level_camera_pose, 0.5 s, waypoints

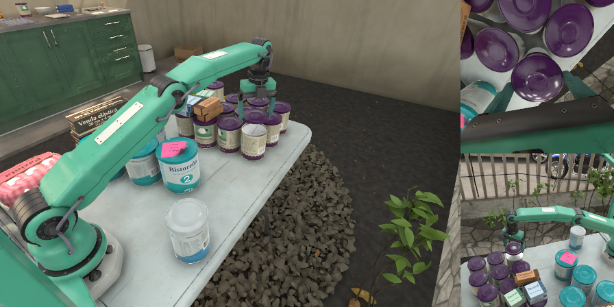R 91 416 760, 0 100 0, 98 0 22, 100. Camera 599, 0 62 79, 100 0 0
R523604440500600500598500522100

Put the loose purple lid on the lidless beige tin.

R522610440503600503597496522097
